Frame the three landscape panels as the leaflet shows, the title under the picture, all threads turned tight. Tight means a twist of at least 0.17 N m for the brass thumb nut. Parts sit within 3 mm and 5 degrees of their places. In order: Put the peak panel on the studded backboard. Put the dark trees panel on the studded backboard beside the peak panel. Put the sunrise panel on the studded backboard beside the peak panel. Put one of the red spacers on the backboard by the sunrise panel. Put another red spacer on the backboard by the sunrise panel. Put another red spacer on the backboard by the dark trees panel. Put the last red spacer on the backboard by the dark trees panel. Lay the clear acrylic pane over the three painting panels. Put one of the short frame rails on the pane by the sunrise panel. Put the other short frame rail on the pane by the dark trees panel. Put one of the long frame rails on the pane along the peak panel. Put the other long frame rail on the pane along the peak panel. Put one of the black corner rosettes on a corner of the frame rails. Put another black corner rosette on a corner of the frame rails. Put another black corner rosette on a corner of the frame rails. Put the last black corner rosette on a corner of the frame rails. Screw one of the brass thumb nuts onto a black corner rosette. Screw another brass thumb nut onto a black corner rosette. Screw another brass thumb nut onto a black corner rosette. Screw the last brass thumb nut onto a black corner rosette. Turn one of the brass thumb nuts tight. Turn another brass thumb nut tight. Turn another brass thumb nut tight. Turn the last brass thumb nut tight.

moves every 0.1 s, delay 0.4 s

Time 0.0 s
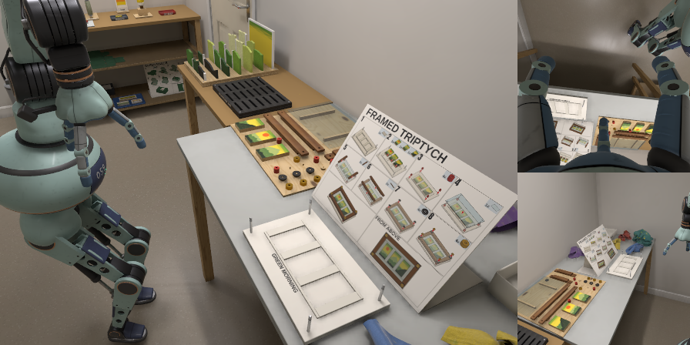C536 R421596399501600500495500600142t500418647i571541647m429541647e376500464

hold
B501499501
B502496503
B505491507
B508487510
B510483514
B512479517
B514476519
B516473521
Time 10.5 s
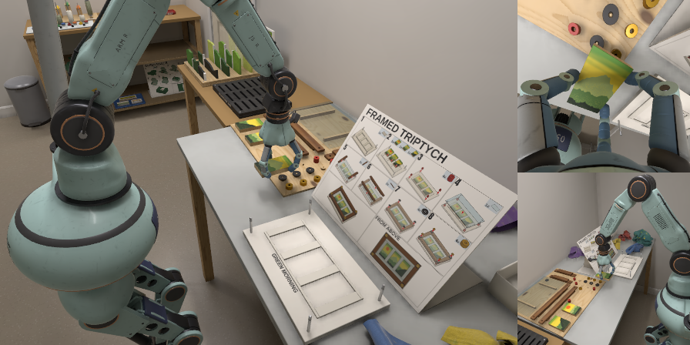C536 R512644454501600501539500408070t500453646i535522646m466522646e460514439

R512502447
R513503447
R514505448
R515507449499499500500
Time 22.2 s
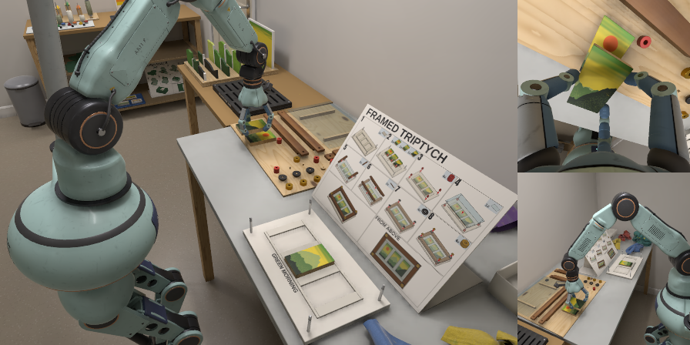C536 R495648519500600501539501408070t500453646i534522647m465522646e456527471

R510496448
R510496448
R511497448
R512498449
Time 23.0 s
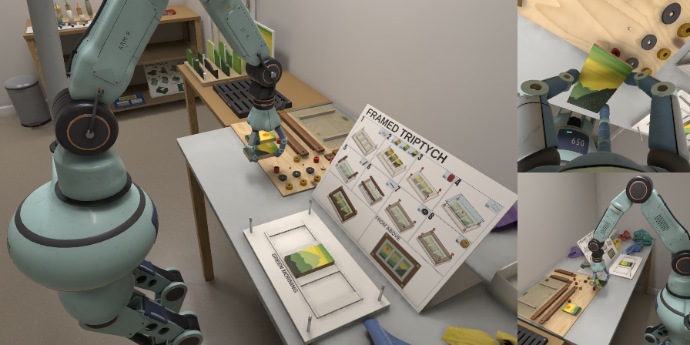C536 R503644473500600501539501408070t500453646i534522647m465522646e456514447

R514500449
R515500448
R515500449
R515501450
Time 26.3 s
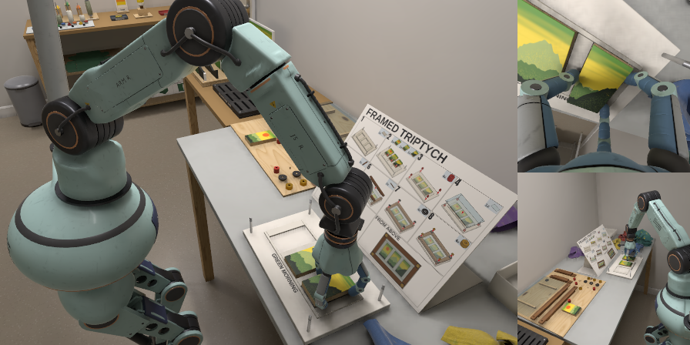C536 R538659366503600500540499408070t500453646i534522647m465522646e481536395

Rt500505501i506497499m497497502
Rt500508501i507495498m496496502
Rt500507500i503498499m498498501
Rt500502499i499499500m499499500
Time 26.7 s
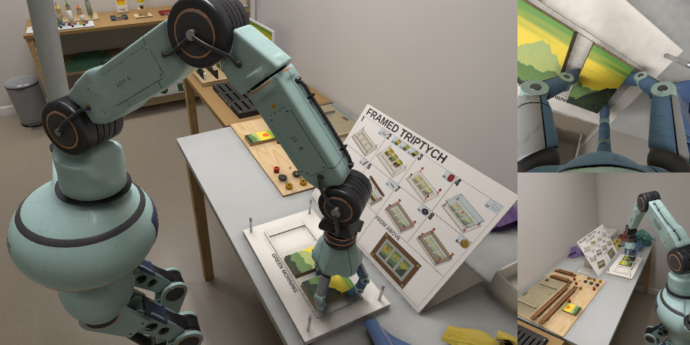C536 R538659366503600500540499408070t500453646i534522647m465522646e481537395

Rt500499499i498501501m499501499
Rt500497500i500501501m497502500
Rt500495500i502502501m495503500
Rt500490500i510505500m487506500
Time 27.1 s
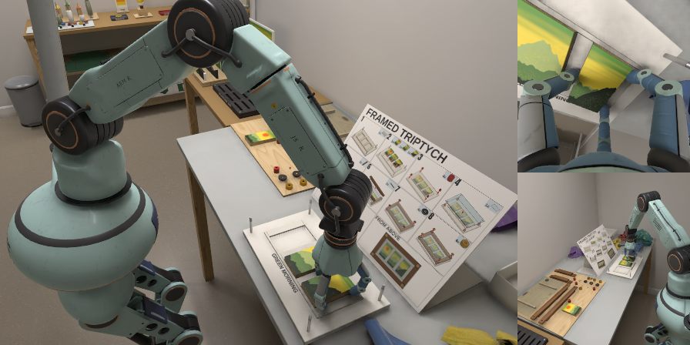C536 R538659366502600500540499408073t500452648i538522646m465522647e481537395

Rt500489499i509504500m485506500
Rt500492499m485506500
R499501500t500496500m489505500
R499495500t500497500i501500500m492503500
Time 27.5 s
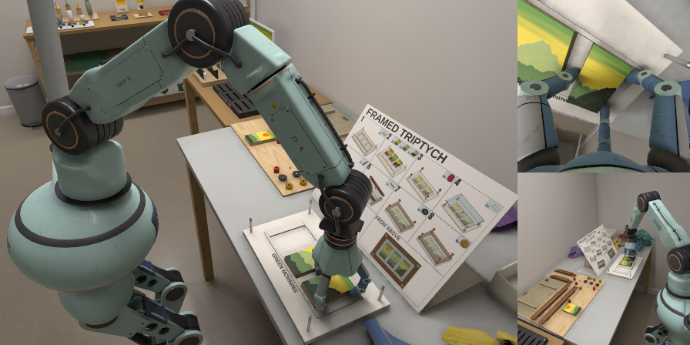C536 R538659366503600500540499408076t500450647i538524647m464523646e481537395

R499489501500500501500m494503500
R500488501m502499500
R500491500501500501500m506497500
R500495500
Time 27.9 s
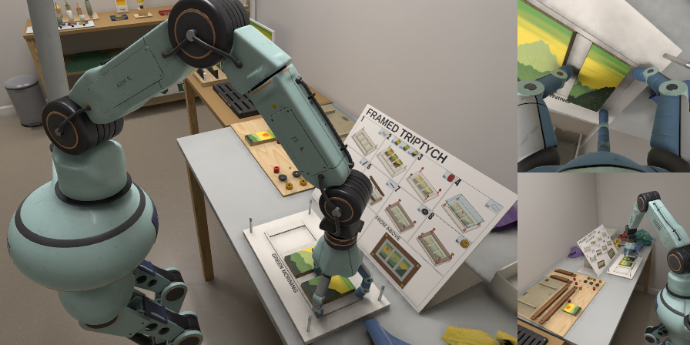C536 R538659366503600500540499408096t500443647i547528647m451528646e481537395

R500497500500500501500t500505500m504498501
Rm502499500
hold
Rm501500500
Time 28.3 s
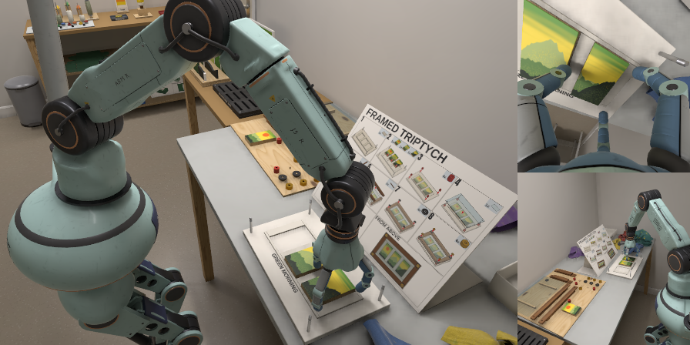C536 R538655366501600500540499408100t500440647i547528647m449529646e480535396

hold
R500499501500499500500i501500500m499501500
R496492510500495500500t500499500
R491486521500489500500
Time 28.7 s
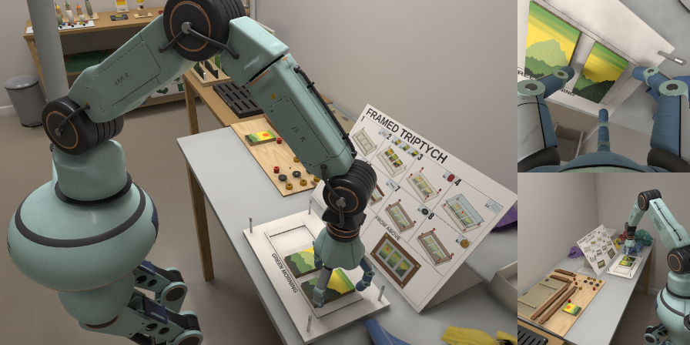C536 R538654366501600500540500408093t500445647i547528647m453527646e480534396

R485485534500481500500
R482487544500475500500
R481490549500472500500
R481493549500472501500
R482495550500472501500
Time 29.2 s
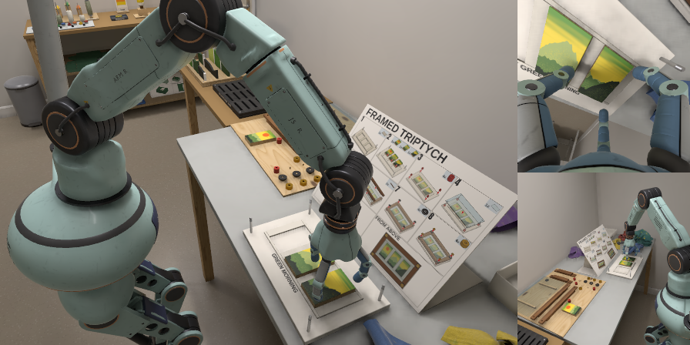C536 R536651371501600500547500412095t500445647i547527647m452528646e478531399

R483495551501472500500
R483496551501472500500
R484497551500472501500
R485498551500473501500
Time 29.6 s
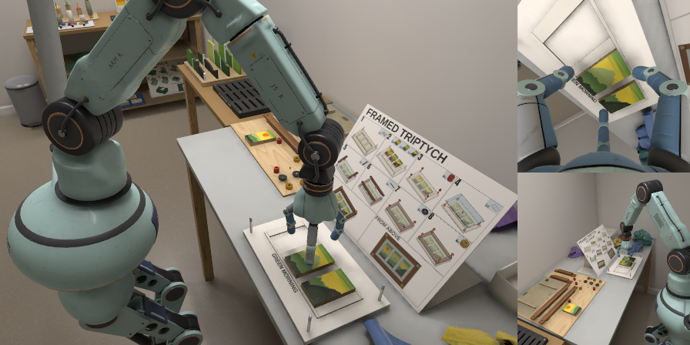C536 R528647391501600499578499438095t500444647i547527647m452528646e471521410

R485498551501473501500
R486498551501472501500
R486499552500472500500
R487500552500472500500
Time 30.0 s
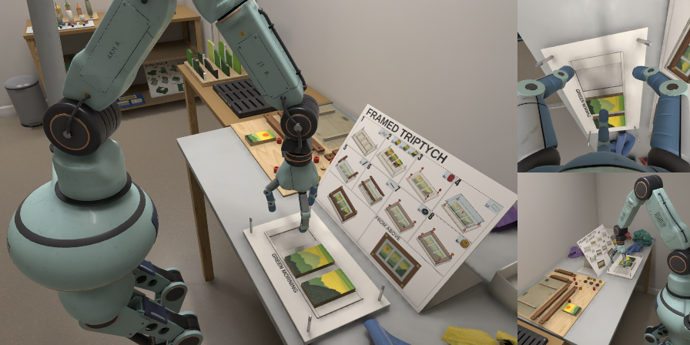C536 R520645413501600499597499476095t500444647i547527647m452528646e465515421

R487500552501472501500
R488501552501472501500
R489501551501473500500
R489501552501473500500
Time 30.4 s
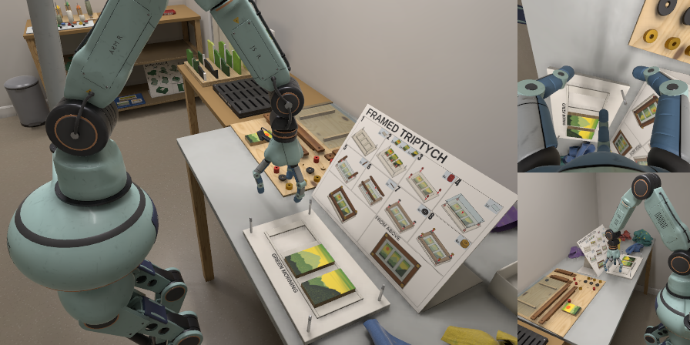C536 R514644436501600499598499519095t500444647i547527647m452528646e461513431

R490502552501472500500
R491503552500472500500
R491503553500472500500
R491503552501473501500
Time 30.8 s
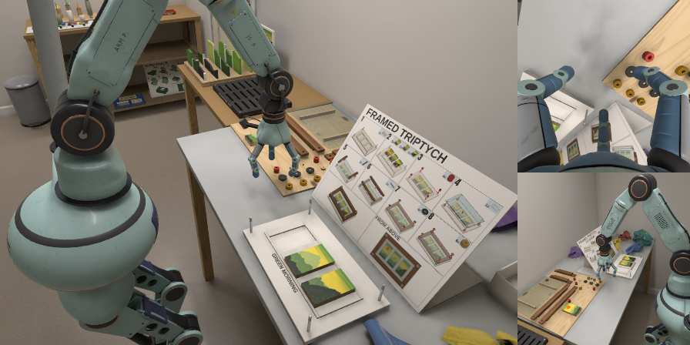C536 R508644459501600500582500558095t500444647i547527647m452528646e459513441

R492504552501473501500
R493505552500472500500
R494506552500472500500
R495507552501473500500
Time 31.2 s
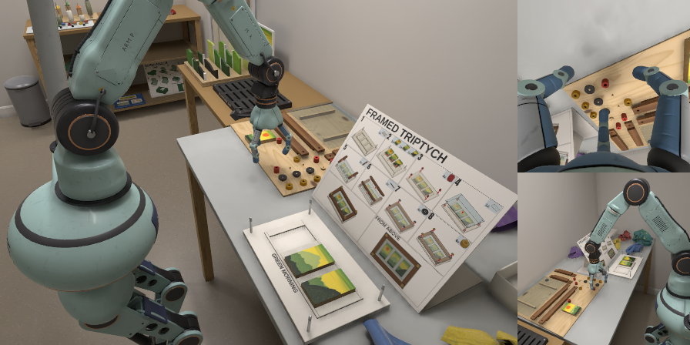C536 R504645482501600499550500587095t500444647i547527647m452528646e458516451

R495509551501473500500
R496511550501473500500
R497513544501477500500
R498514532501483500500
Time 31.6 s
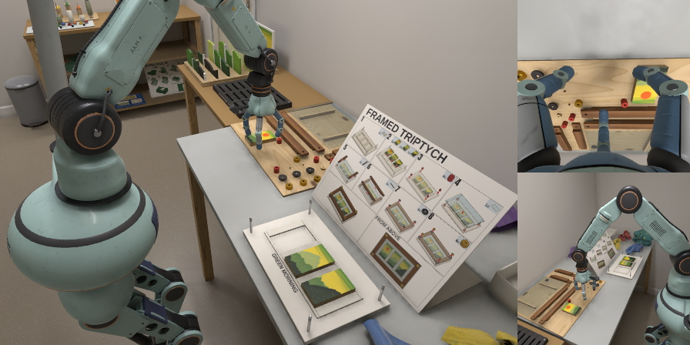C536 R501647506500600499509501600095t500444647i547527647m452528646e458523463

R499514519500490500500
R500509509501496500500
R501503502501499500500
hold
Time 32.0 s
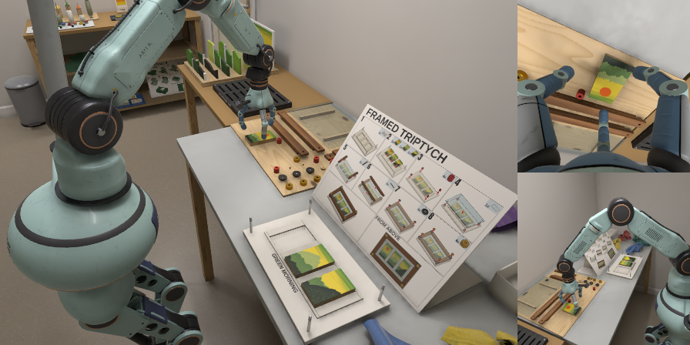C536 R499652527500600500470500595095t500444647i547527647m452528646e459533475

hold
hold
R499505500
R499509500
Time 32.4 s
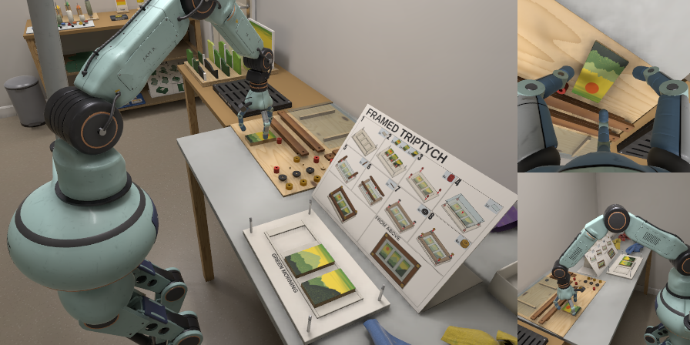C536 R499656532500600500461500592095t500444647i547527647m452528646e460538479

R499512500
R500511500
R500509500
R500505500
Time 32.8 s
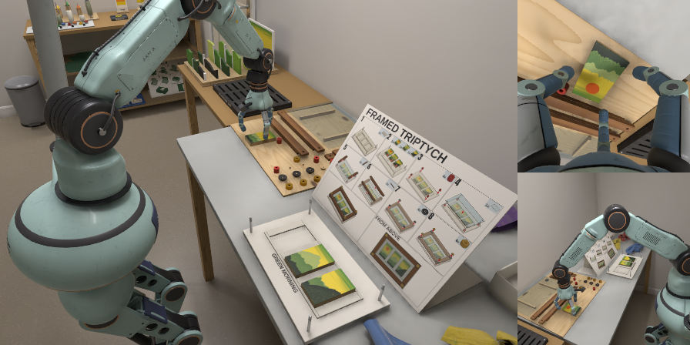C536 R499657532500600500461500592095t500444647i547527647m452528646e460538479

R500502500
hold
hold
Rt500511500i488493500m512493500
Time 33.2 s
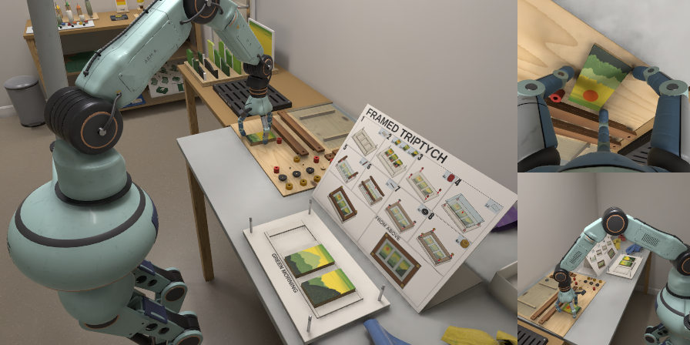C536 R499661532500600500461500592095t500444647i547527647m452528646e461541480

hold
hold
Rt500505500i494496499m506497500
Rt500508499i493495499m507495500
Rt500511498i493493498m509493499
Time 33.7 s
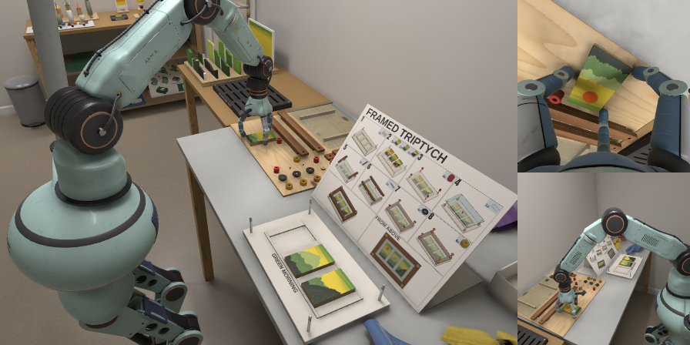C536 R499662532500600500461500592090t500447647i545526647m454526647e461541480

Rt500513498i493492498m508491499
Rt500515497i494491497m507490498
Rt500516497i495490498m505489498
hold
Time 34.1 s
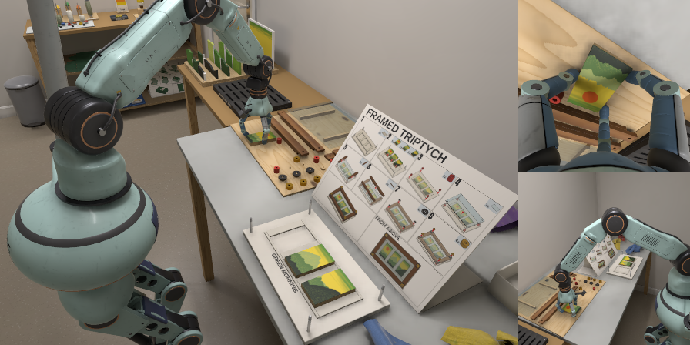C536 R499662532500600500461500592073t500452647i536522647m464523647e461541480

hold
R499489496
R499477490
R498473475
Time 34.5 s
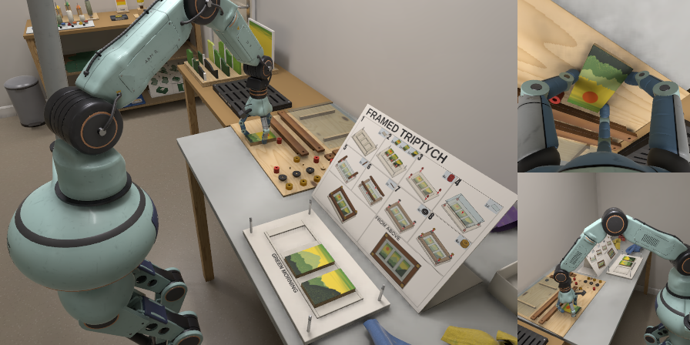C536 R499662532500600500461500592070t500453647i535522646m466522647e461541480

R498475461
R499480454
R500485451
R501489449
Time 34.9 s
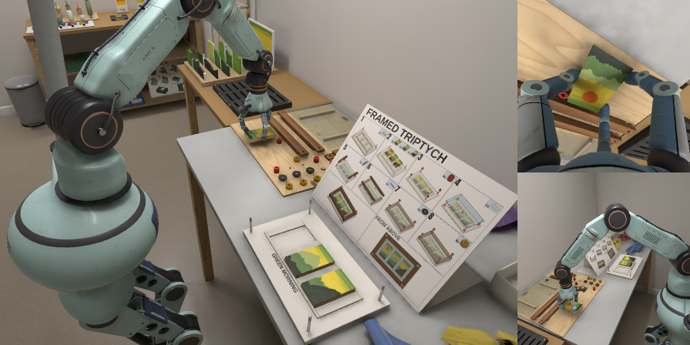C536 R498656529500600500461500592070t500453647i535522646m466522647e460537478

R502490448
R503492448
R504494449
R505495448
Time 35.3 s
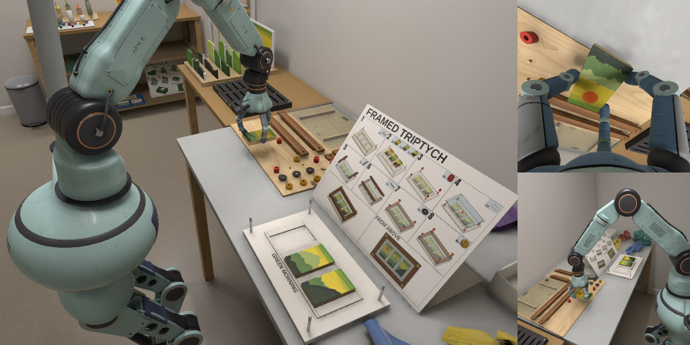C536 R498648508501600501461499592070t500453647i535522646m466522647e457524466

R506496449
R507497448
R508498449
R509500448
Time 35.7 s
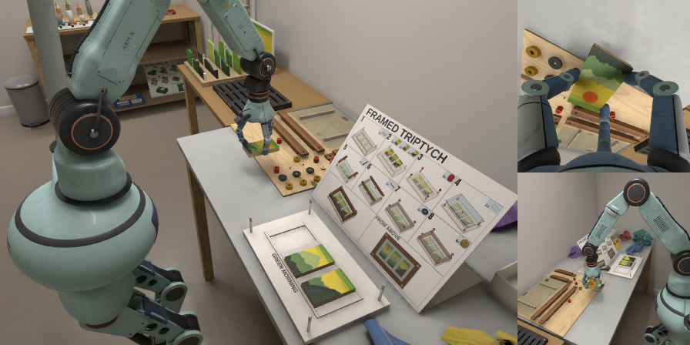C536 R499645486500600501461499592070t500453647i535522646m466522647e456516453

R510501449
R512501450
R513502450
R513504450
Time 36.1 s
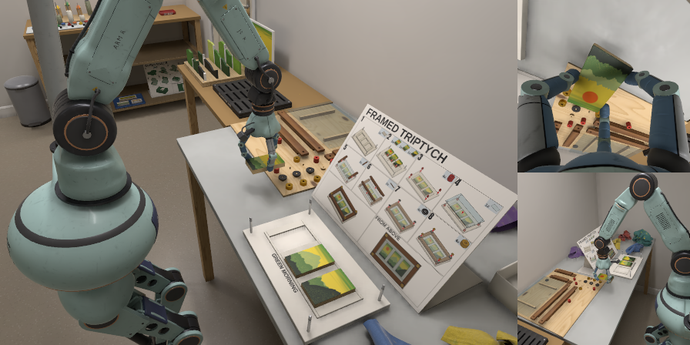C536 R503643463500600501461499592070t500453647i535522646m466522647e455511443

R514505450
R516507450
R516508453
R516511456499499500500
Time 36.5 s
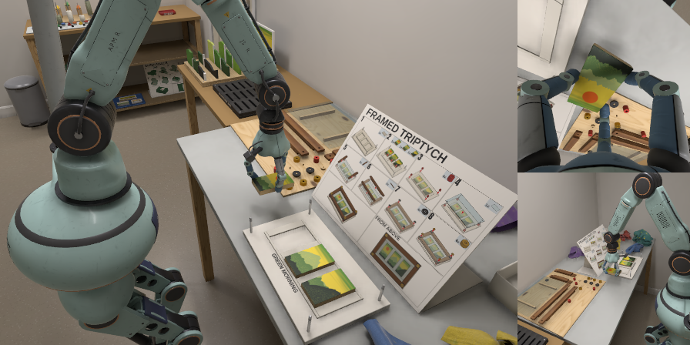C536 R508644441500600501461499592070t500453647i535522646m466522647e458511434

R516514461
R512515473
R507514484
R503509494
